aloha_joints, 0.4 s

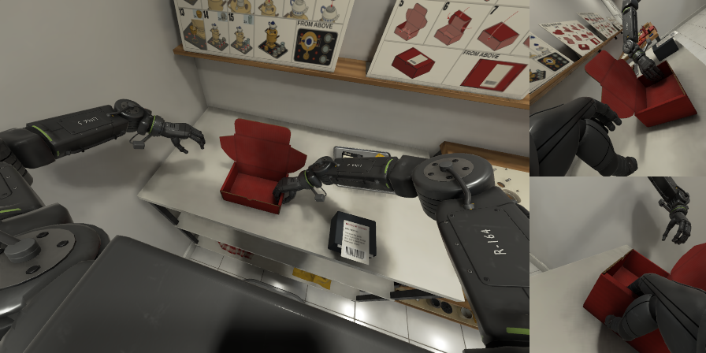R joints 81 7 -131 67 -9 37 89, 445 64 806, -23 13 -97, -12 98 16, 4, tips 15 32 103, 17 49 105, 3 48 104, -10 48 102, -23 49 92. L joints 63 80 -83 82 -37 53 94, 478 403 938, 12 -21 -97, -49 84 -24, 48, tips 12 -9 104, 18 -70 105, 3 -70 105, -10 -71 102, -23 -72 92. Torso joints 761. Base. Head 18 55. Camera 122 25 1420, 54 18 -82, 31 -95 0
[1.104, 1.398, -1.448, 1.438, -0.641, 0.922, 1.643, 0.60, 0.012, -0.009, 0.104, 0.018, -0.070, 0.105, 0.003, -0.070, 0.105, -0.010, -0.071, 0.102, -0.023, -0.072, 0.092, 1.410, 0.124, -2.291, 1.163, -0.148, 0.639, 1.546, 0.05, 0.015, 0.032, 0.103, 0.017, 0.049, 0.105, 0.003, 0.048, 0.104, -0.010, 0.048, 0.102, -0.023, 0.049, 0.092, 0.761, 0.000, 0.000, 0.000, 0.314, 0.960]

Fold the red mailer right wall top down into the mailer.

[1.104, 1.398, -1.448, 1.438, -0.641, 0.922, 1.643, 0.60, 0.012, -0.009, 0.104, 0.018, -0.070, 0.105, 0.003, -0.070, 0.105, -0.010, -0.070, 0.102, -0.023, -0.072, 0.092, 1.410, 0.125, -2.291, 1.164, -0.148, 0.639, 1.545, 0.11, 0.015, 0.029, 0.103, 0.017, 0.052, 0.105, 0.003, 0.051, 0.105, -0.010, 0.051, 0.102, -0.023, 0.052, 0.092, 0.761, 0.000, 0.000, 0.000, 0.313, 0.960]
